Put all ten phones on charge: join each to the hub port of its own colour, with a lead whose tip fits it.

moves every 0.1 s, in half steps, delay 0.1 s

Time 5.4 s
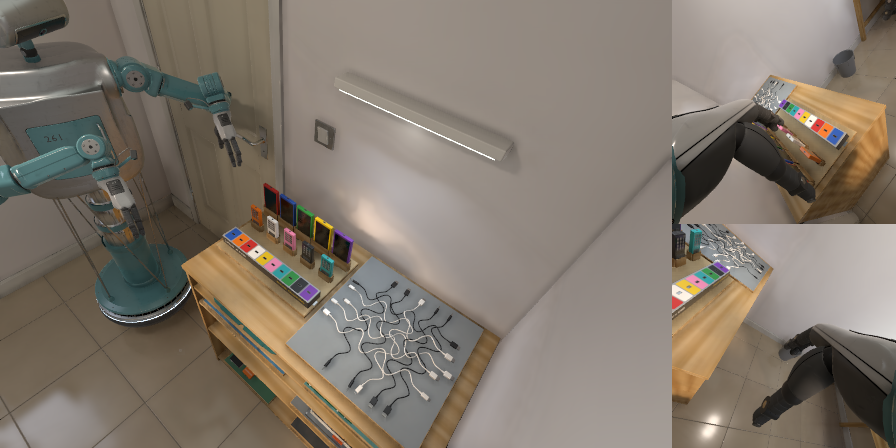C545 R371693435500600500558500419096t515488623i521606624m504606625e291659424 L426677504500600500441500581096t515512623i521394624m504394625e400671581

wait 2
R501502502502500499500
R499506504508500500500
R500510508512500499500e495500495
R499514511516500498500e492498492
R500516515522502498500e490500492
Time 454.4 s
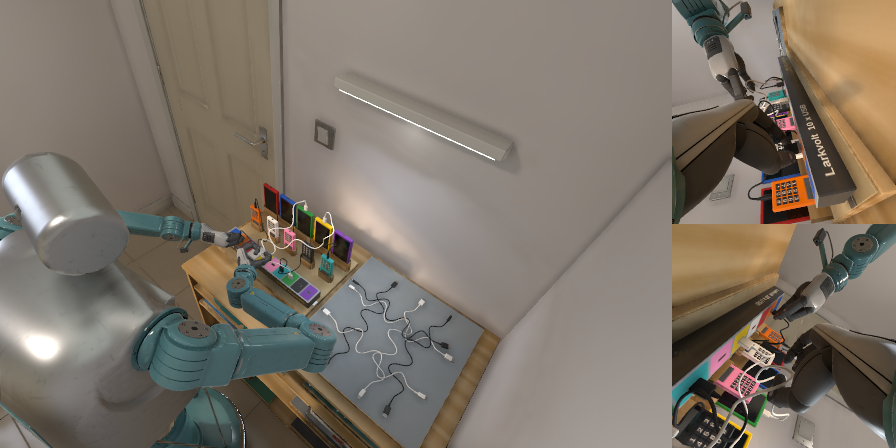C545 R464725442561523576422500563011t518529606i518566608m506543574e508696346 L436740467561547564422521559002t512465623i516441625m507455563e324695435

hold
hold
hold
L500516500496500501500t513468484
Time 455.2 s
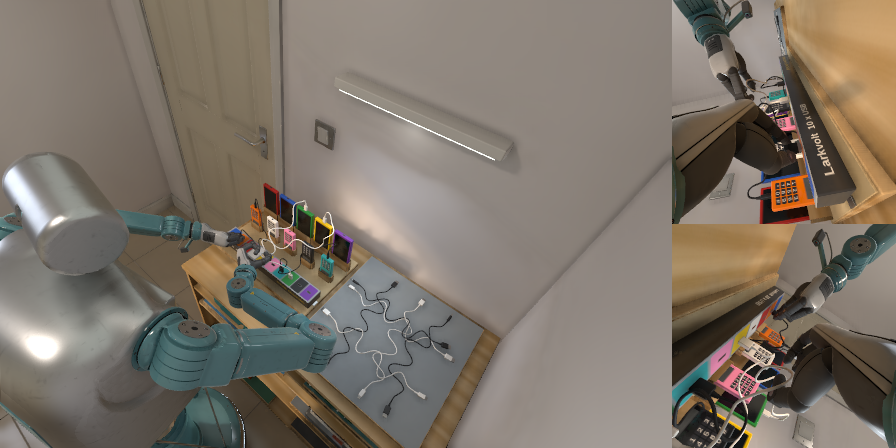C545 R464725442561523576422500563011t518529606i518566608m506543574e508696346 L436740467561547563422522559002t512465623i516441625m507455563e324694436

hold
hold
hold
hold
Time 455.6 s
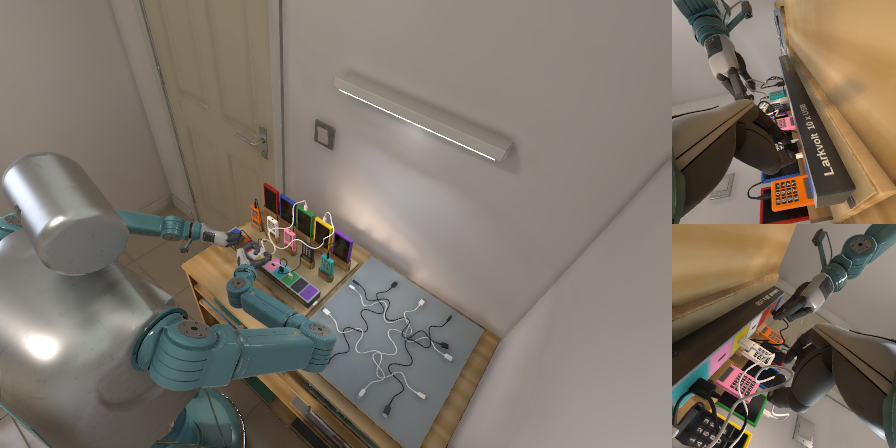C545 R464725442561523576422500563011t518529606i518566608m506543574e508696346 L436740467561547563422523559002t512465623i516441625m507455563e324695436

hold
L499520499t515461478i510539477
L500522497t515460477i510540476
L499522496i510540475
L497522494t508461478i509541474
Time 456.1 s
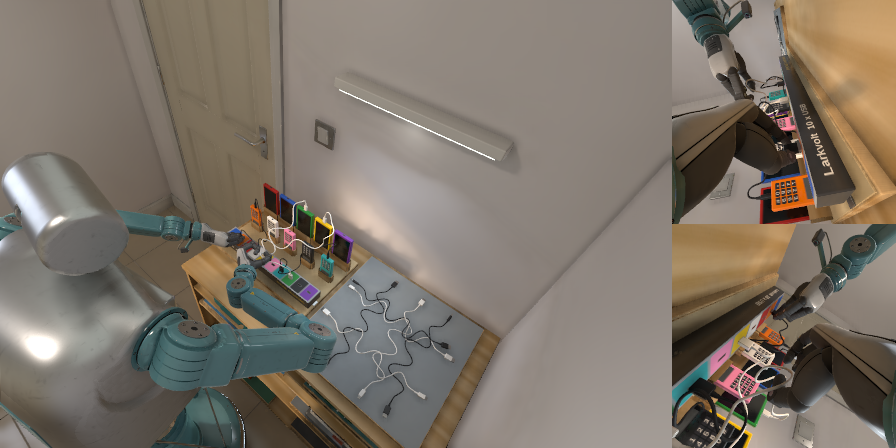C545 R464725442561523576422500563011t518529606i518566608m506543574e508696346 L436740467561547563422523559002t512464623i516441625m507455563e324695436

hold
L499522499
hold
L496514504500498503500t516464480i509542473
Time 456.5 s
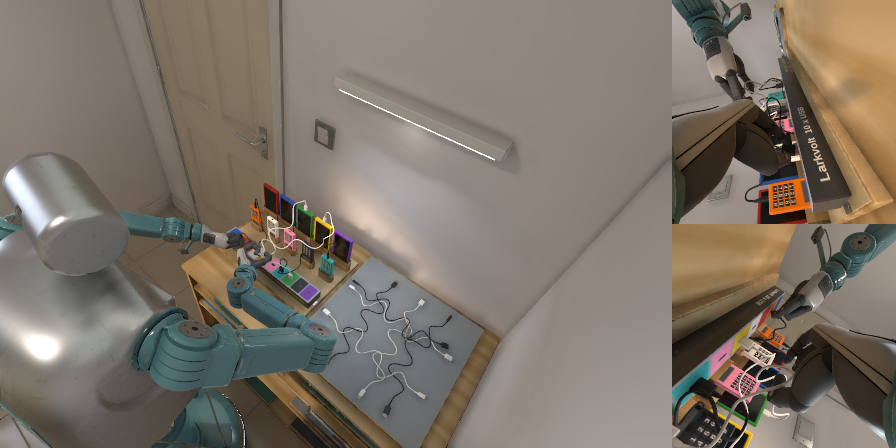C545 R464725442561523576422500563011t518529606i518566608m506543574e508696346 L437742466561548563422523559000t505461621i516441626m507455563e324695435

hold
hold
L496514504
L494512506t518468484i508538478
